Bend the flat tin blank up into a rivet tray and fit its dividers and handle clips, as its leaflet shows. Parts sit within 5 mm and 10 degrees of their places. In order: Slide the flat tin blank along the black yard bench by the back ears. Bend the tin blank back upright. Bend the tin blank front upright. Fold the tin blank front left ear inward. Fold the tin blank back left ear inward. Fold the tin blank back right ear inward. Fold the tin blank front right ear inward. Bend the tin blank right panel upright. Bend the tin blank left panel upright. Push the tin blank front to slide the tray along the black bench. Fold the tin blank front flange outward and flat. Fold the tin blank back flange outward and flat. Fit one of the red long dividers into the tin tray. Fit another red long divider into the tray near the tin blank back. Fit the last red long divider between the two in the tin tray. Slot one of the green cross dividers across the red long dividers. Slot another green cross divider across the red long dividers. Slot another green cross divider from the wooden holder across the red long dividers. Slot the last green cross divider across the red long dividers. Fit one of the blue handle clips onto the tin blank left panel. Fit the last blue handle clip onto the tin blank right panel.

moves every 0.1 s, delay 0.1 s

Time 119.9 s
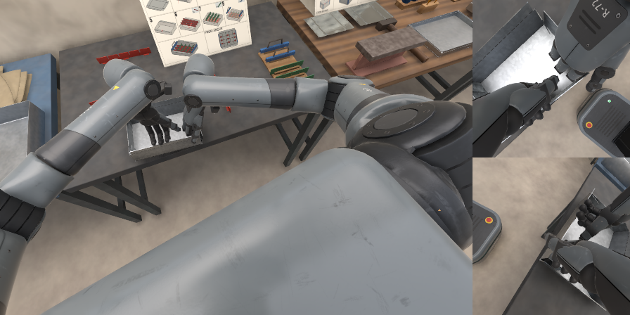C565 R479647352542589515414545475000t567596579i527581604m506585606r484579605e562585328 L445637325520565427519424438000t567405579i527419605m506420608r484421605e408580261

Rm500515508 L502515489m500483506
Rm500514509 L502515489m500482506
L501514490m500481506
Rm500514509 L501512493m500481506
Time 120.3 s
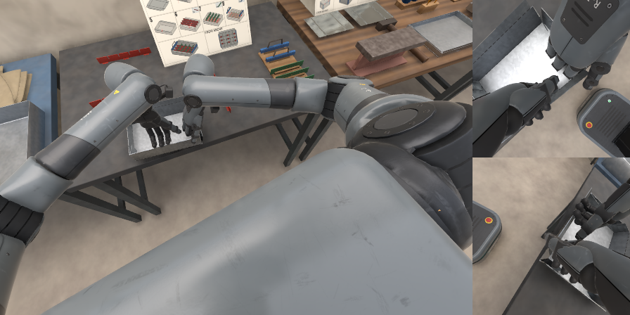C565 R479647352542589515414545475000t567596579i527581604m506583607r484579605e562585328 L446638323521565427519424438000t567405579i527419605m506418610r484421605e407581260

Lm500483504
L500511496
hold
Rm500515509
